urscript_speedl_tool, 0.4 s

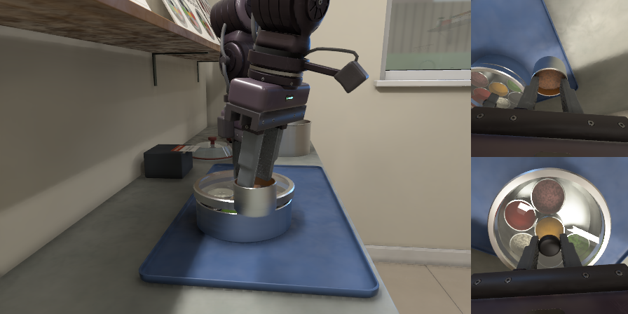R 14 183 597, 0 100 0, 39 0 -92, 31. L 26 124 411, -16 98 13, -61 0 -80, 32. Base. Camera 280, 0 24 97, 100 1 0

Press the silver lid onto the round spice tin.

speedl(in_tool([0.000, 0.002, 0.024, 0.00, 0.00, 0.00]), a=5) # right
rq_move(255) # right
speedl(in_tool([0.000, 0.000, 0.000, 0.00, 0.00, 0.00]), a=5) # left
rq_move(94) # left
set_base([0.000, 0.000, 0.000])
